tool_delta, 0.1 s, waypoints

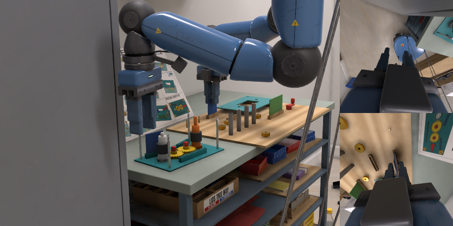R 134 381 1683, 0 100 0, -80 0 60, 17. L -67 277 1004, 0 100 0, 52 0 86, 39. Base. Camera 451, -1 24 97, 100 4 0

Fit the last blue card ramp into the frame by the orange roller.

R499500499500500502500 L499500500500500500500 B500500500
